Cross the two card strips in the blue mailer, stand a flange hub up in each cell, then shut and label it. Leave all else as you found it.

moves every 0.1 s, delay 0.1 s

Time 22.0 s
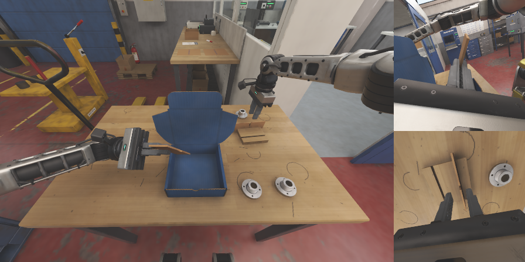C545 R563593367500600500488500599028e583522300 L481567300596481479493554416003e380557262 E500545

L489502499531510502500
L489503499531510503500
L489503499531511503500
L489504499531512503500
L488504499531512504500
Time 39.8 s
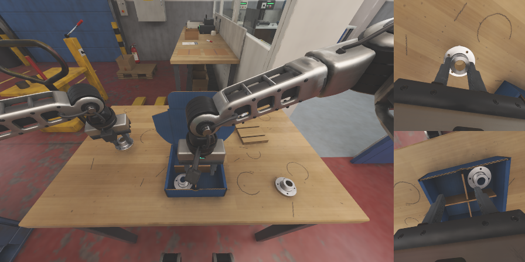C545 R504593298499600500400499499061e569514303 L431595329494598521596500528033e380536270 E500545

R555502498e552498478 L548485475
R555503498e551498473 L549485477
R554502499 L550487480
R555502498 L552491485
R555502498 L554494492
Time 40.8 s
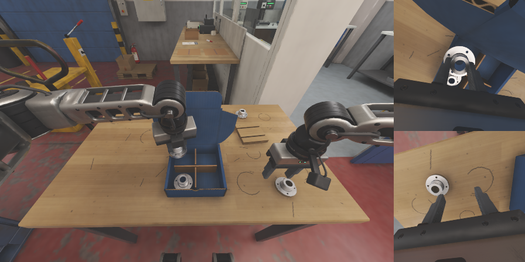C545 R565595296499600500400499499061e624522257 L485590320494598520596500527033e417539301 E500545

R536502499 L506502503
R520501500
hold
hold
R500500500
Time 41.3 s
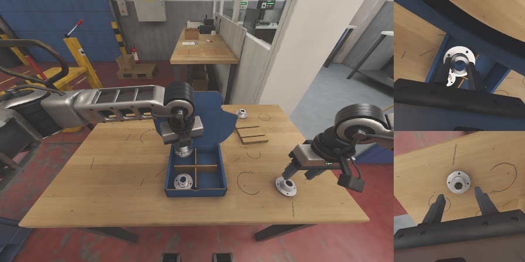C545 R575596296500600500400500499061e627526247 L487590321495598520596500527033e418539301 E500545

L499502500
L500515500
R500502500 L500530500
R501514500 L501538499
R502526500 L500537499
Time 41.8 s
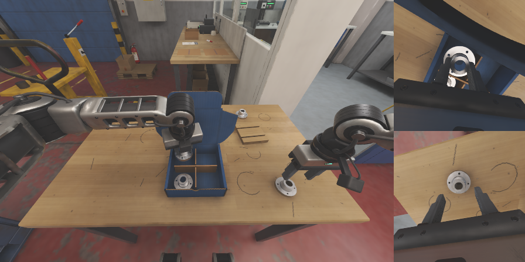C545 R575597296500600500400500499061e627526247 L487599321494598520596500527033e418542301 E500545

R502530500 L500530500
R502528500e499508506 L500520500
R501523500e499508504 L500510500e501501500
R501516500 L500503500500500500510e501499500
R500508500 L500500500500500500509e500498500
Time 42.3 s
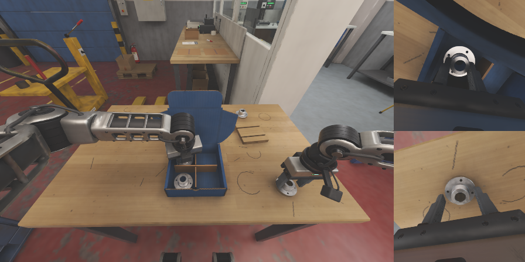C545 R576610296500600500400500499061e626529251 L487611321494598520596500527033e419549300 E500545

R500503500
hold
R500500500500500500460 L500500500
R500500500500500500460
R500500500500500500460
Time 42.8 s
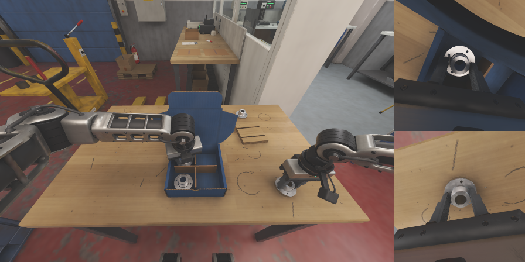C545 R576612296500600500400500499034e626530251 L487611321494598520596500527042e419548300 E500545

R500500500
L500498500
L500485500
R500497500 L500470500
R500486500 L500463500
R497474501 L499462498499497500500
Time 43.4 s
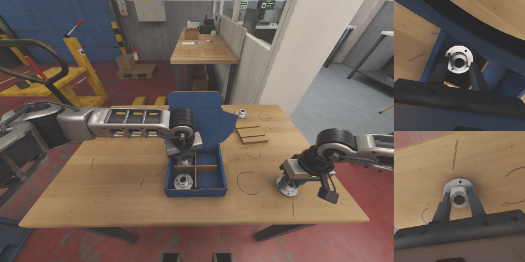C545 R576612295500600500400500499034e626529251 L487605321494598520596500527042e418545300 E500545

R482473502 L495460491496486498500
R465478503 L492459483492475497484
R455482503 L488463477489470496500e490482498
R453483503 L485467472488469497500e486479496
R452483503 L483471471487469497500e482483493
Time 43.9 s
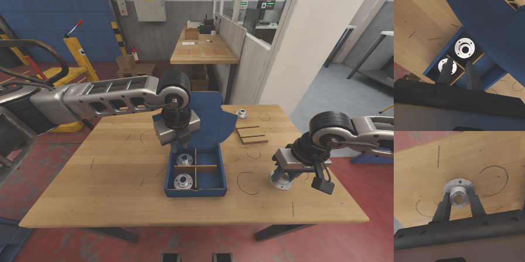C545 R564600296500600500400500499034e623526260 L484584314494599509584500555026e416536300 E500545

R452483503 L483475472486470498500
R452483503 L484478475484470498500
R452484503 L485480477483471499500
R451486502 L486481482483471499500
R450490502e456490534 L487482486483471500500e479485487
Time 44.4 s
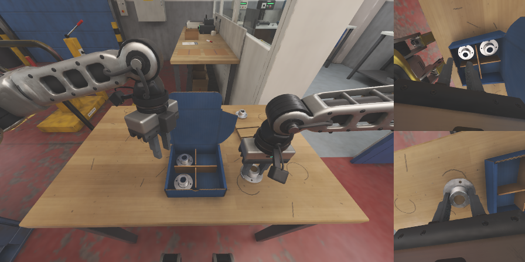C545 R538592298500600500400500499034e607520283 L475571300501598481543517589026e406531296 E500545

R450496502e453492531 L489483490482472501500e481485487
R451501502 L490484494482473501500
R458505501 L492486499481473501500
R468507501 L493487503480473502500
R483504501 L494487506480474503500
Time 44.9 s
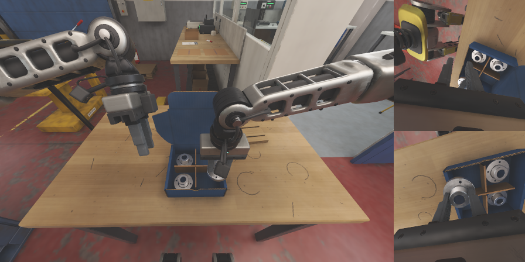C545 R513590299501600499400501499034e583517299 L469561296517587454495547588026e397527290 E500545

L495487509480475503500
L496488513479475503500
L497490516478476503500
R500500500 L497490518478476504500
L498490520478476504500
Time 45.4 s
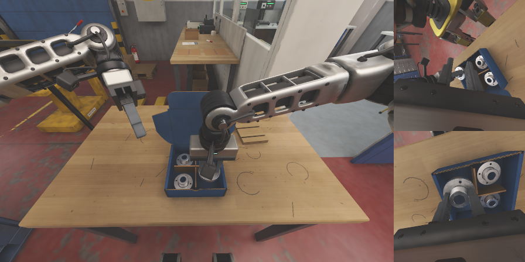C545 R509591299500600500400500499034e579518301 L467554303541565436454575547026e393530287 E500545

L498491523478477504500
L499492525477477504500
L499493527476478504500
L499494528476478504500e503500503
L499494529476478504500
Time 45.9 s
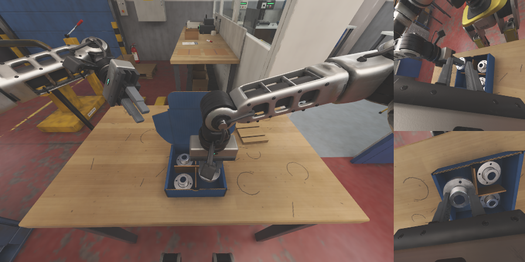C545 R508591299500600500400500499034e578518301 L466550314563544435440580496026e394531288 E500545

L499494530476478504500
L499496530476479504500
L498498531476479503500
L497498530475479502500
L496499530475479502500
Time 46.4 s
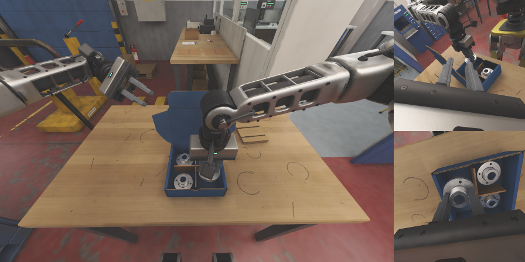C545 R508591299500600500400500499034e579518301 L465547330584522450448560440026e396532289 E500545

L494500530475479501500
L493501530475479500500
L492502530475478499500
L491503528476479498500
L491503524480482497500
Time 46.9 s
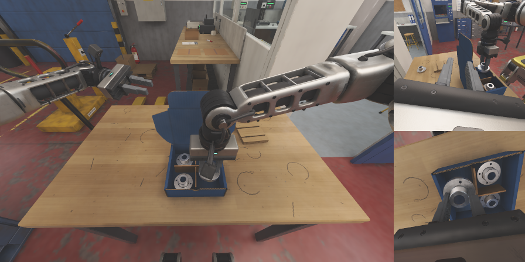C545 R509591299500600500400500499034e579518301 L462547346598507479478522405026e394536287 E500545

L492503519485486497500
L495501511492491498500
hold
hold
hold
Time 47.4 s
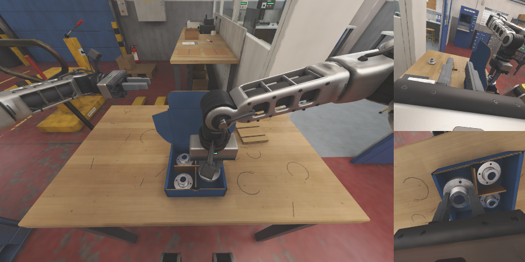C545 R509591299500600500400500499034e579518301 L459548355600500500500500400026e391537284 E500545

R500516500
R500532500
R500539499
R500537499
R500529499e495515503
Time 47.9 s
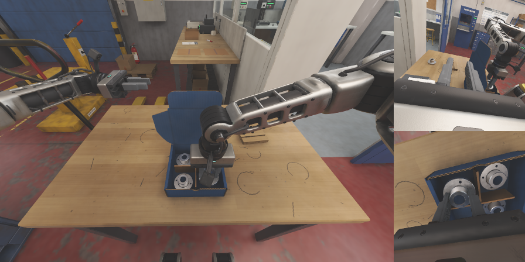C545 R509602299500600499400500499034e577524302 L459548354600500500500500400026e391537284 E500545

R500520500e496508501 Le500501499
R500510500
R500504500500500500510
R500500500500500500508
hold
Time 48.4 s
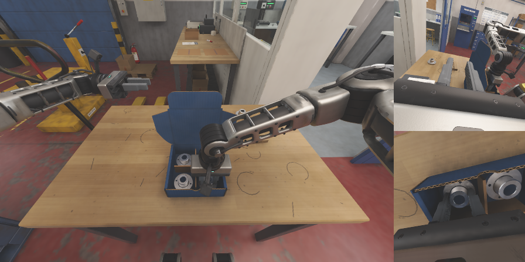C545 R509611299500600500400500499044e575529303 L459549354600500500500500400026e391538284 E500545

hold
R500497500
R500484500
R500471500500501500500
R500465500500502500500
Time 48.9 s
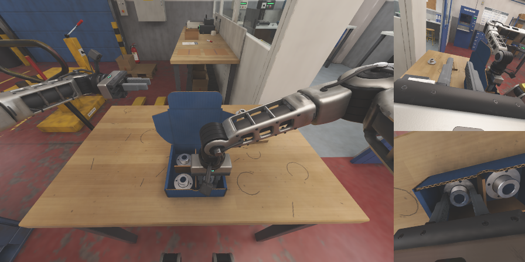C545 R508607299500600500400500499042e577526302 L459549354600500500500500400026e391538284 E500545

R501466500500504501500
R505474501501515504500
R510483503501526508518
R518490507502531510500
R525493510502532509500
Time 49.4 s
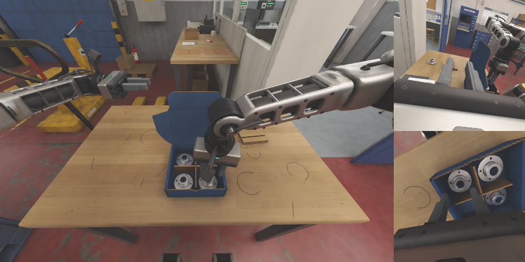C545 R511594300494600502402494520059e584521299 L459549354600500500500500400026e391538284 E500545

R530495513502532509500e541500474
R533497516502532509500
R535499520502532509500
R536499524502532509500
R536499529502532509500
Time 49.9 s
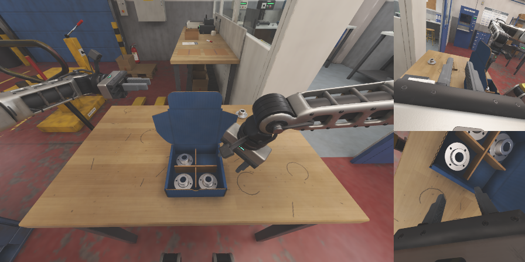C545 R528591309480597515438476574060e609523281 L459549354600500500500500400026e391538284 E500545

R535499533502531510500
R533500536502531510500
R531500539502531510500
R527499542502532510500e505502492
R525499544502532511500e502501497
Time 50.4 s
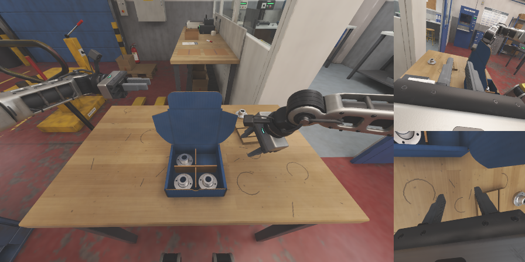C545 R545591325476592530488467594060e618527271 L459549354600500500500500400026e391538284 E500545

R522499547503531511500e498503503
R520500548503531511500e495505509
R516500550502531512500e491505514
R513500551502530513500e487504519
R510502552502530513500
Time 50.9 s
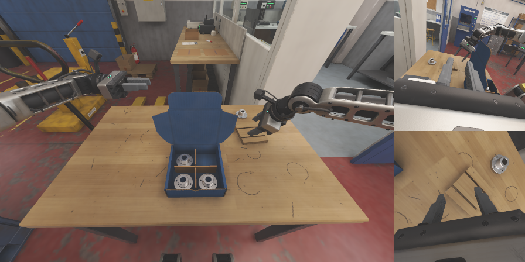C545 R556591350479586546548468582060e616529273 L459549354600500500500500400026e391538284 E500545

R507501553502531512500
R505503553501531512500
R504503553501531513500
R503504552500531513500
R502505551500530512500
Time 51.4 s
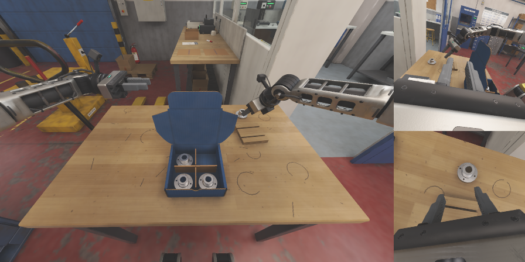C545 R561592378489582557590484540060e604533287 L459549354600500500500500400026e391538284 E500545

R501505543500525510500
R500504533500520508500
R499502518500511504500
R498501506500504501500
R499500501
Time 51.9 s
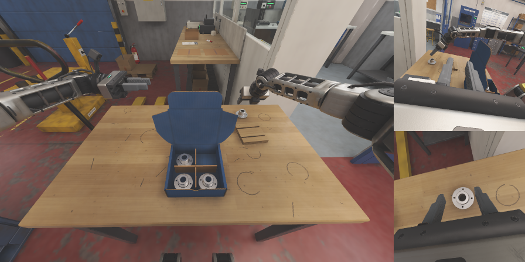C545 R562594398499581558600500501060e586537298 L459549354600500500500500400026e391538284 E500545

hold
hold
hold
hold
R500513500
R500526501
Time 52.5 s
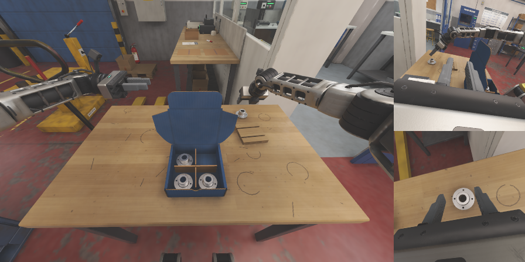C545 R562595398500581559600500500060e585538299 L459549354600500500500500400026e391538284 E500545

R500532501
R500529501
R500523500
R500516500
R500508500
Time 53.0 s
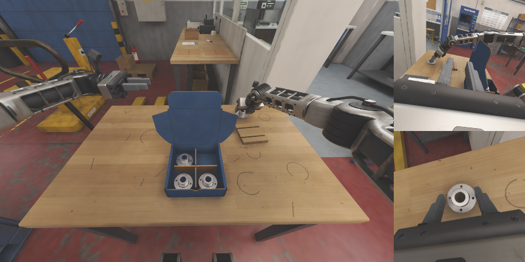C545 R562609398500581558600500500060e581545299 L459549354600500500500500400026e391538284 E500545

hold
hold
R500500500500499500460
R500500500500499500460
R501500500500500500460
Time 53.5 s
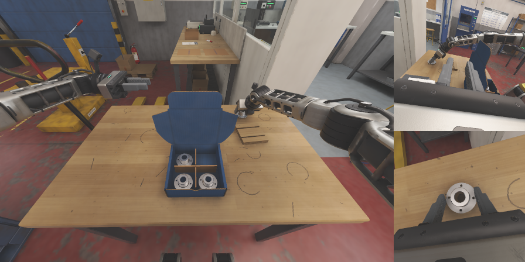C545 R562610398499581559600500501042e580546299 L459549354600500500500500400026e391538284 E500545

R500500500500500500466
R500498500
R500486500
R500472498e512481499
R499470483501501500500
R498478466500502500500
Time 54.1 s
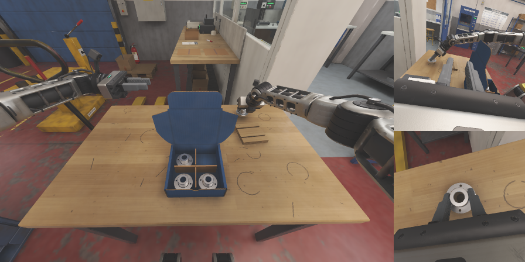C545 R562605398499581559600500501035e583542299 L459549354600500500500500400026e391538284 E500545

R498485455
R497487451
R495488449
R494489448
R492490448
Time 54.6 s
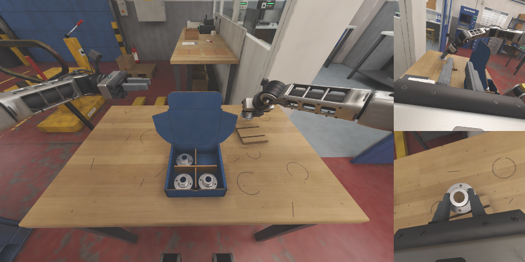C545 R560596375501581559600500499035e603534288 L459549354600500500500500400026e391538284 E500545

R491490448e521495478
R489490448500499500500e519493479
R488491449
R485492450499499500500
R483491451
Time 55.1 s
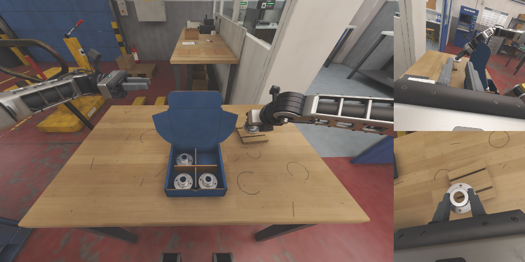C545 R555590345500581559600500500035e615531274 L459548354600500500500500400026e391537284 E500545

R479492452500499500500
R475493454500499500500e497497505
R467494460
R460496466499499500500
R454500477
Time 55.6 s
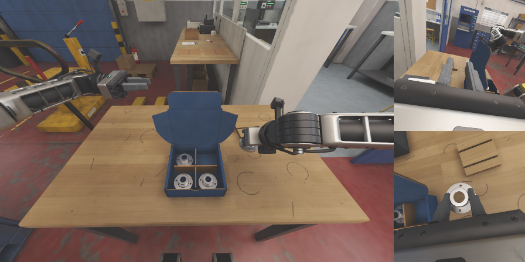C545 R543586324499581559600500502035e613531277 L459548354600500500500500400026e391538284 E500545

R450502488
R448505500500500500500e446507541
R449507508e446507533
R457507511500501500500e455505524
R467505511
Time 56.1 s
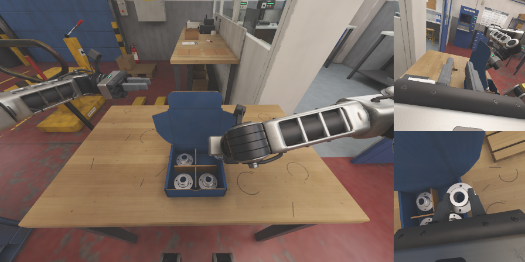C545 R517588319499581559600499502035e589535297 L459549354600500500500500400026e391538284 E500545

R481503507
L500499500
hold
hold
R500516501
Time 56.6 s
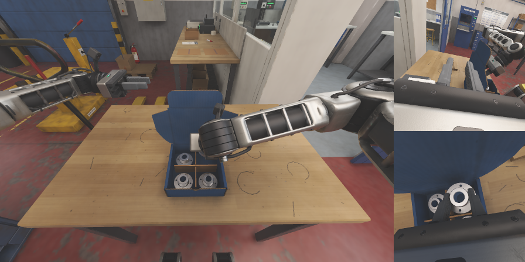C545 R508589322500581559600500501035e579535301 L459548354600500500500500400026e391537284 E500545

R501532501
R501539500
R500537500
R500529500
R501520500e498508498
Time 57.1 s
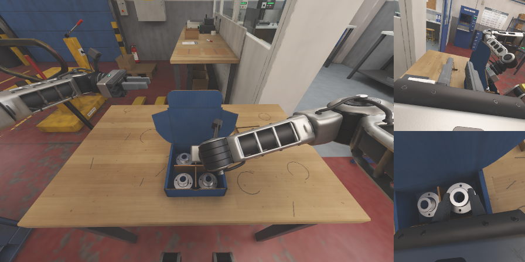C545 R508604322500581559600500501035e578544300 L459548354600500500500500400026e391537284 E500545

R500510500
R500504500500500500510
R500501499500500500508
hold
hold
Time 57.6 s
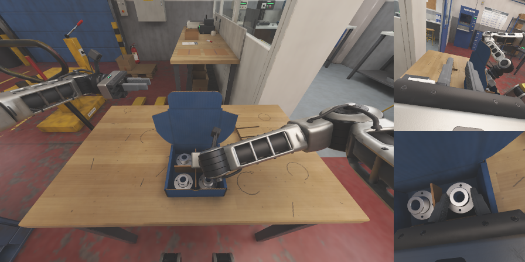C545 R508610322500581559600500501043e578547300 L459549354600500500500500400026e391538284 E500545

R500497500
R500485500
R500472501
R500465500
R501465500500498500500
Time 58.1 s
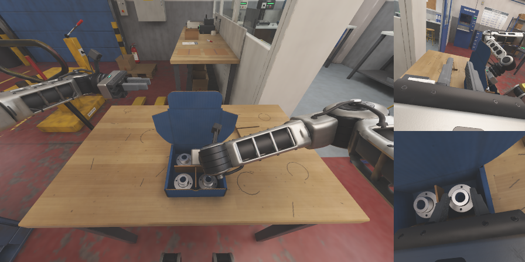C545 R508604322499581559600500501043e578544300 L459548354600500500500500400026e391538284 E500545

R507469498498487501500e525475493
R515472496496476501484
R527473495496471501500
R535473496497471502500
R537474499498474503500
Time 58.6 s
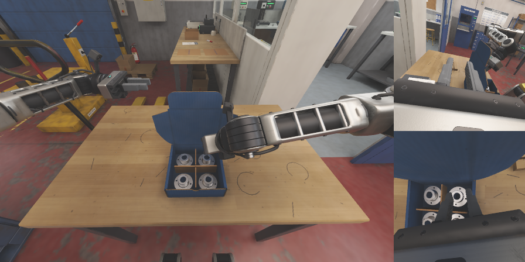C545 R515588321483583553596501529027e596532293 L459549354600500500500500400026e391538284 E500545

R535476503499477503500
R531478508500480503500
R529480512500482502500
R526481516500482502500
R524481519501482503500
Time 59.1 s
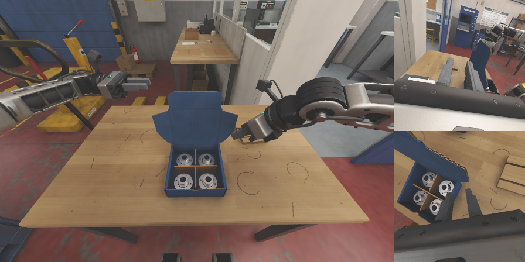C545 R534574324458582538574507567027e620526266 L459549354600500500500500400026e391538284 E500545

R522480523502481503500
R520480527502479503500
R516478532503477504500
R513476536504475505500
R509474538505473505500e478495534
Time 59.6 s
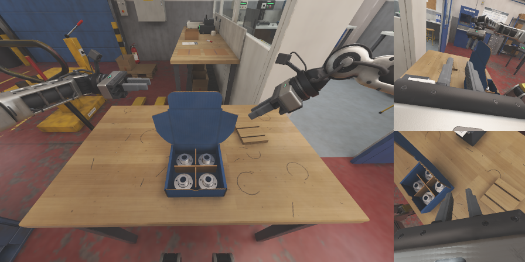C545 R544564337443578524547508588027e620526267 L459549354600500500500500400026e391538284 E500545

R506473538507472505500
R503476531507475505500
R501483521506481504500
R501491511503489502500
hold
